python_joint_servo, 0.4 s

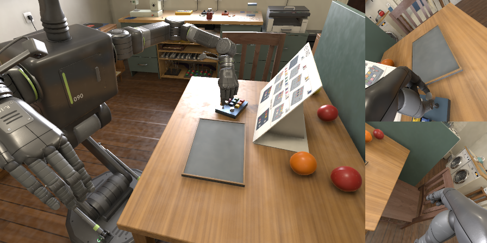R joints 103 73 -56 127 -96 98 -128, 409 -293 289, 0 0 -100, 100 0 0, 96, tips 15 -12 123, 21 106 124, 4 106 125, -13 107 122, -28 104 102. L joints 93 84 -92 99 119 -58 -56, 442 386 69, 0 -1 -100, -48 87 -1, 5, tips 16 -33 125, 15 -62 126, 6 -44 68, -10 -41 61, -22 -41 55. Torso joints 189. Camera 704 -387 560, -42 68 -60, 87 50 -4
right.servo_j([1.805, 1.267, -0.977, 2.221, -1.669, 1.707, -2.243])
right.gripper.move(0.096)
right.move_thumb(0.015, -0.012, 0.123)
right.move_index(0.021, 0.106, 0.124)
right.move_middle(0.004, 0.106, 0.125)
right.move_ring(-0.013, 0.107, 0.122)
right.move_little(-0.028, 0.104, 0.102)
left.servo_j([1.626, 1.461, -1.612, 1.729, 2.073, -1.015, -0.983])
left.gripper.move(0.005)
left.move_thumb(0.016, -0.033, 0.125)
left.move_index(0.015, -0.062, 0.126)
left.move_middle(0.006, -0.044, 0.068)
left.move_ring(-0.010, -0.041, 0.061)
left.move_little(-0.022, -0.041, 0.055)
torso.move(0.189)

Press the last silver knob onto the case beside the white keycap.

left.servo_j([1.600, 1.461, -1.616, 1.686, 2.093, -1.012, -1.043])
left.gripper.move(0.000)
left.move_thumb(0.017, -0.039, 0.123)
left.move_index(0.016, -0.057, 0.125)
left.move_little(-0.021, -0.041, 0.055)
